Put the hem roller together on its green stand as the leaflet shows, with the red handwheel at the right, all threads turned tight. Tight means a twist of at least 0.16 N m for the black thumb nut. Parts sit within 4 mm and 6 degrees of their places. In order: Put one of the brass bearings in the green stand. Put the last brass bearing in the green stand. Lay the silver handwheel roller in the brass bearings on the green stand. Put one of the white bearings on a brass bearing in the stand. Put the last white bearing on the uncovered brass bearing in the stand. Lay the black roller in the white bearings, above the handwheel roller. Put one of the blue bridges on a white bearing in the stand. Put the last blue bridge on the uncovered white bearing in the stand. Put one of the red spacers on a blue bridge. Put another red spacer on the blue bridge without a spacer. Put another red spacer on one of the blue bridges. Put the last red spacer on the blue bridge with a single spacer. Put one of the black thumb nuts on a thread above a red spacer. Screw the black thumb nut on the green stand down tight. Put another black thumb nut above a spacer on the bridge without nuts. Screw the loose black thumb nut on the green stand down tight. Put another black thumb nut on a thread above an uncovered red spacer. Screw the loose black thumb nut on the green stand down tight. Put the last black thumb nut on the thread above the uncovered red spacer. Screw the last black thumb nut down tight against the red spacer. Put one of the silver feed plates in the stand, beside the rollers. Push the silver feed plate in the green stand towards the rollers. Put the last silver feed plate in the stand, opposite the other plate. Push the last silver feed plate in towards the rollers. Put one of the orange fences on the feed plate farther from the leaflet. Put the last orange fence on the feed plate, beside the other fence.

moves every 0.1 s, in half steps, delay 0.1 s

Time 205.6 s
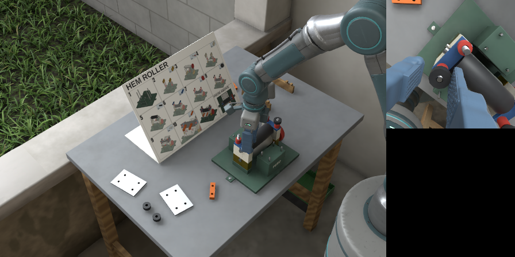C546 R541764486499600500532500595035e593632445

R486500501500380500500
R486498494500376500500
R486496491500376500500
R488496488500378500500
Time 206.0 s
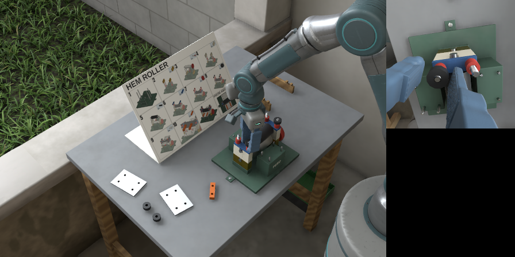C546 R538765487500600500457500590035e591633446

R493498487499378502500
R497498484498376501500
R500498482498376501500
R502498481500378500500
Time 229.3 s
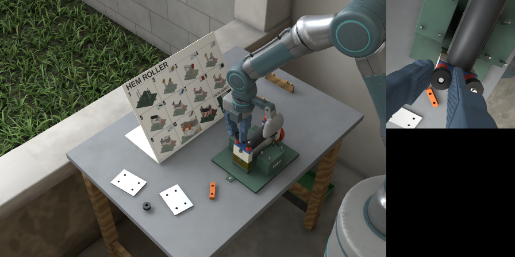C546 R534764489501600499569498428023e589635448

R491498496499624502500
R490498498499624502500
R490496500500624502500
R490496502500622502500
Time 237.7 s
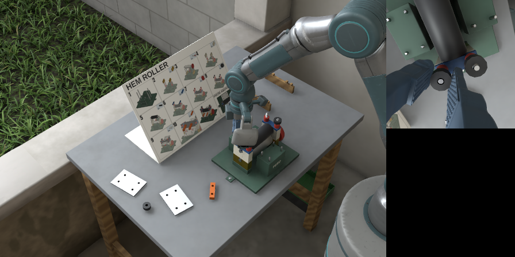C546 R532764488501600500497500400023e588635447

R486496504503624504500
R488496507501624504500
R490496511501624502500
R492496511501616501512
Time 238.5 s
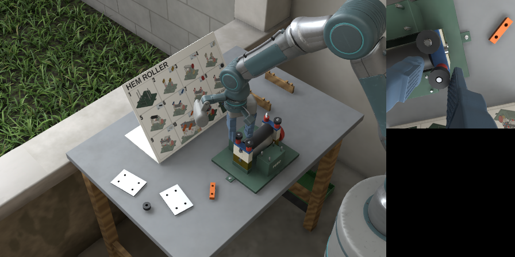C546 R528764490500600500403500474035e586636448

R510488484500380500500
R513484487500376500500
R517484491500376500500
R518486495500376500500
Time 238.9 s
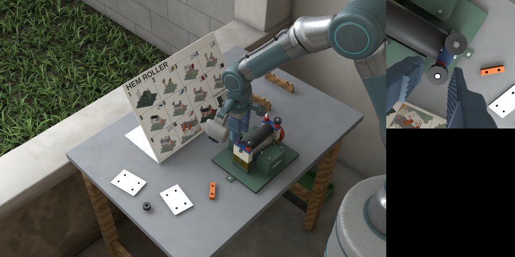C546 R530762487500600500455500411035e587635446

R519490499500376500500
R520496501500378498500
R520498504500378498500
R516496508501378498500
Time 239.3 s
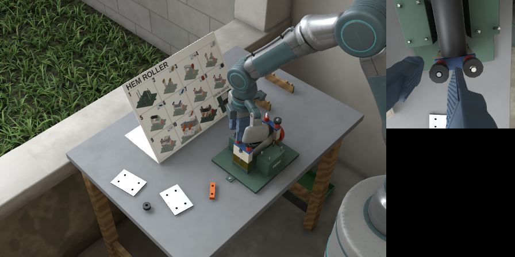C546 R533761487500600500542501409035e590633445

R513496513500376500500
R512498514500376500500
R508502516500376500500
R504506516502378499500
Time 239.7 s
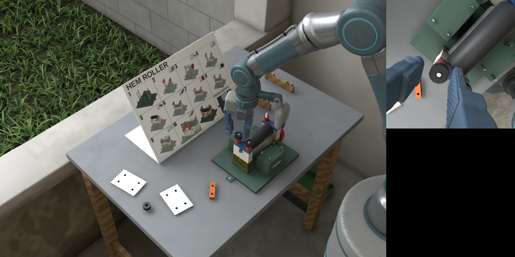C546 R536761490499600500597501476035e591633446

R498512516502378500500
R497516514502384500465
R496510507501426498500
R495502497500472500500
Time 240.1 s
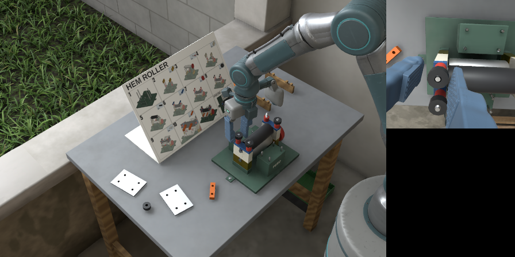C546 R535764493499600500583500556035e590635449

hold
hold
hold
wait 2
R503498492499550502500
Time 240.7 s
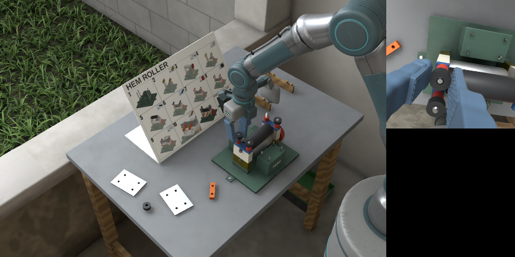C546 R534764493500600501580500560025e589635449

R505498486499600502500
R504498484499624502500
R501498484499624502500
R497498484500624502500
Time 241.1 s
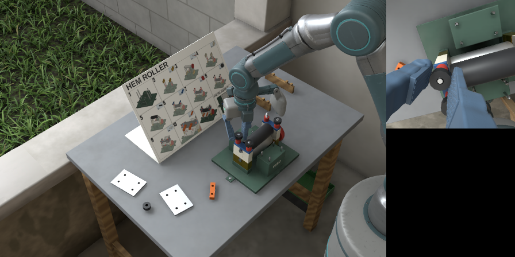C546 R535764492500600501600500508025e589635448

R494498485498624502500
R491498488499624503500
R489498491499624503500
R487498493500626503500
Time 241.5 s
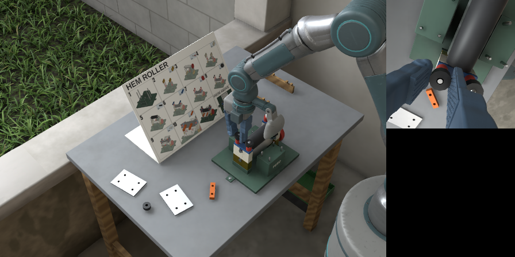C546 R534764489501600501569500428025e589634447

R486498496501626503500
R485498500501624503500
R486498503502624504500
R487498506503626504500
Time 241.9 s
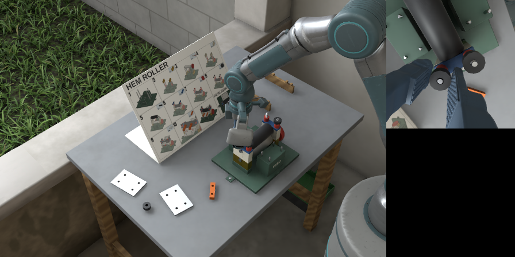C546 R532764488501600500487500401025e587635447

R488498509503626503500
R491498511503624501500
R493498513501616501510
R495498509502576501500
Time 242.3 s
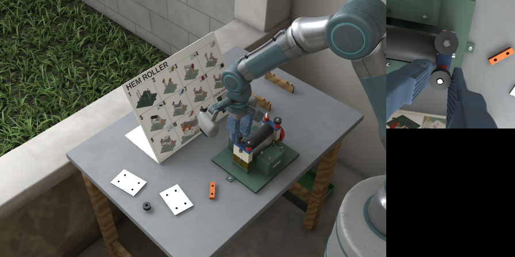C546 R529764489500600500415500448025e586636448

R497496503504522501500
R500496492502456500500
R504492484502406500500
R509488486500382500500
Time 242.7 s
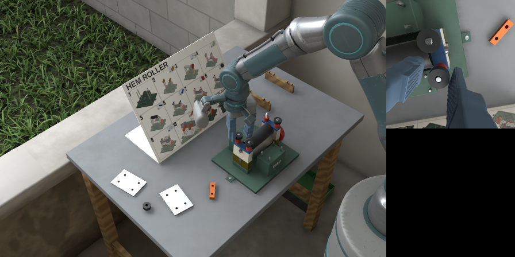C546 R528764490500600500406500466035e586636448

R514484488500376500500
R517484491500376500500
R517486493500376500500
R519490499499376498500
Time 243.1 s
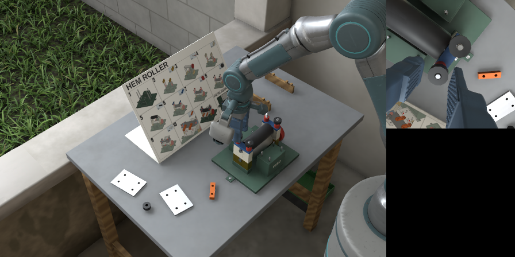C546 R530762487499600501466501406035e588634446

R520496501500376498500
R520498506500378498500
R516498508501378498500
R514498511500376500500
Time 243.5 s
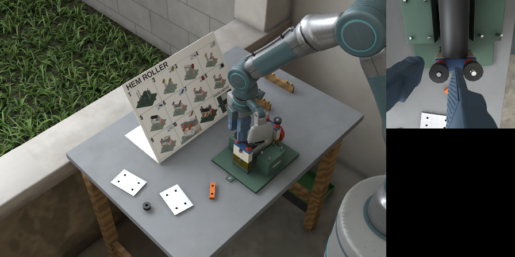C546 R534761488499600500552501414035e591633445

R512498514500376500500
R508500516500378500500
R502506516502378499500
R498512516502376500500
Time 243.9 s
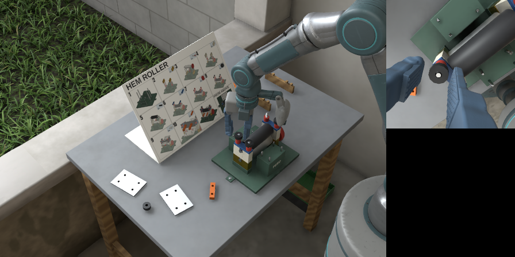C546 R536761491499600500599501487035e591633447

R497516514502384498465
R496510505501426498500
R495502497500480500500
R501498491502546501500
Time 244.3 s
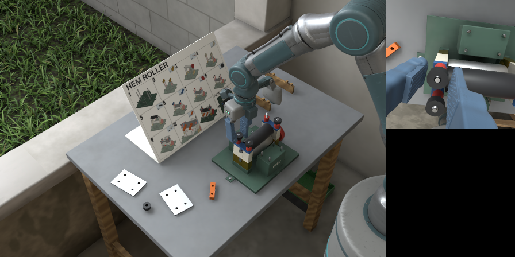C546 R534764493500600500581500559026e589635449

R505496489500596503500
R505496487499620502500
R503496484499626502500
R499496486500624502500
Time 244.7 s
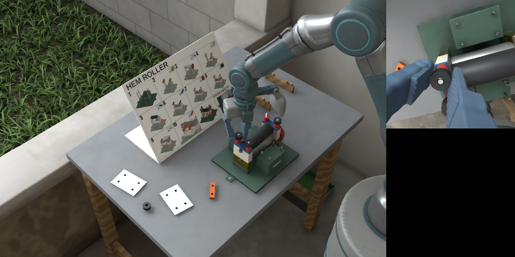C546 R535765492500600501600500508023e589635448

R496496486498624502500
R493496488499624503500
R490498490499622503500
R488498492500622503500
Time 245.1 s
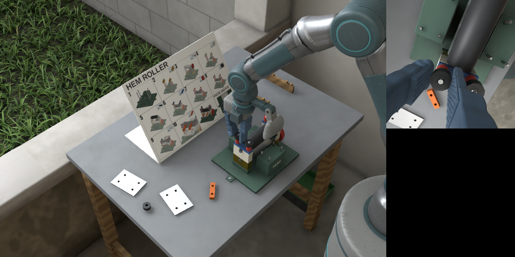C546 R534765489501600501568500427023e589634447

R487496495501622503500
R486496498501624503500
R486496501502624504500
R486496504501622504500
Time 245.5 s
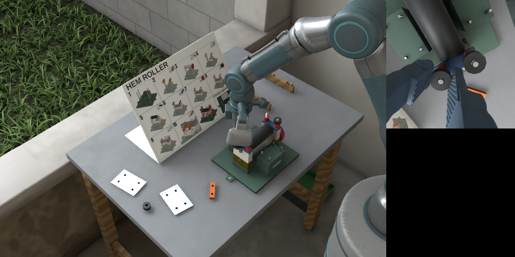C546 R532765488501600500486500401023e587635447

R488496507501622504500
R491496511501624502500
R492496512501616501512
R493496508502574501500
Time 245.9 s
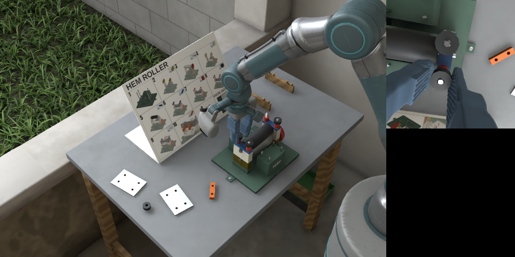C546 R529765489500600500414500449023e586636448

R495496502501520503500
R500496492502454500500
R505494487502404500500
R510488484500380500500
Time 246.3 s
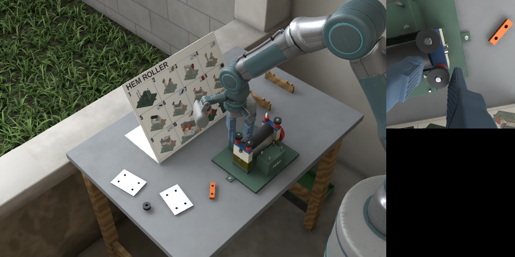C546 R528764490500600500406500467035e586636448

R513484487500376500500
R517484491500376500500
R518488495500376500500
R519490499499376498500
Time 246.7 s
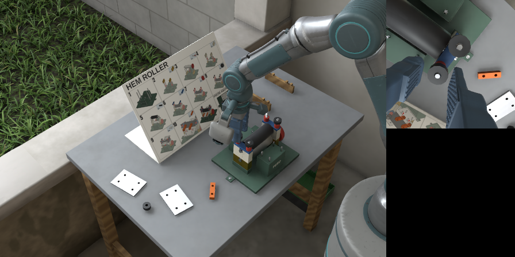C546 R530762487499600501466500406035e588634446

R520496501500376498500
R520498504500378498500
R516498508500378500500
R513496513500376500500
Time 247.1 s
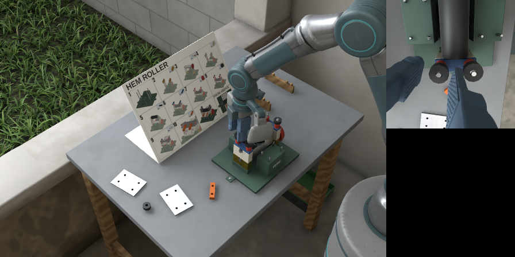C546 R534761488500600500552501414035e590633445

R512498514501376499500
R507502514502378499500
R504506516500378500500
R500512516500376500500
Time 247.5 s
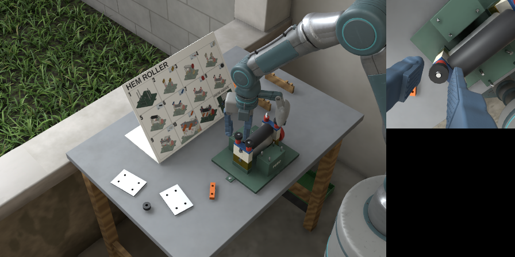C546 R536762490499600500599501487035e591633447

R497516516502384498465
R494510506503426499500
R493502496
hold
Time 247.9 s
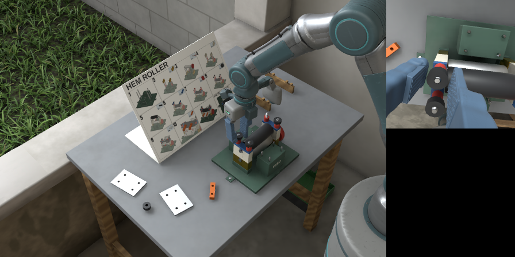C546 R534765493500600500581500559026e589635449

hold
R502496497499500502500
hold
hold
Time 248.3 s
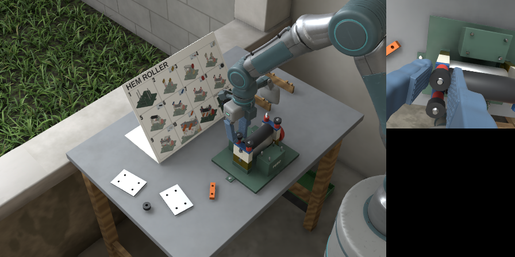C546 R534765493500600501580500560025e589635449

R503496492499552502500
R505496486499600502500
R505496484499624502500
R501496484499624502500
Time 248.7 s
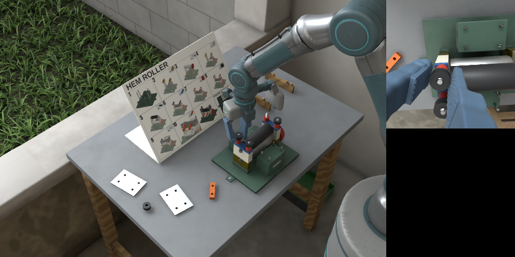C546 R535765492500600501595500530025e589635449

R497496484500626502500
R494496485498626502500
R491496486499626503500
R488496489499624503500
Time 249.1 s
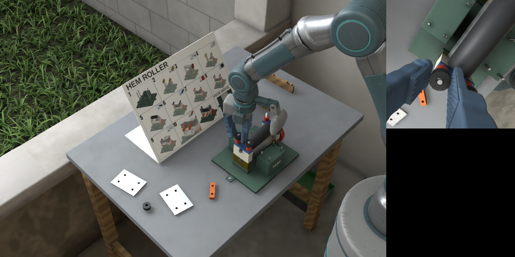C546 R535765490501600501583500445025e589635447

R487496493500624503500
R486496496501626503500
R485496499501626504500
R486496503502624504500
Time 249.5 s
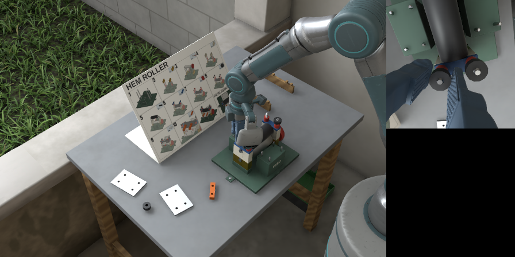C546 R532765488501600500509500400025e587635447

R487496506503624504500
R488496509503626501500
R490496511503626501500
R493496513503618503510
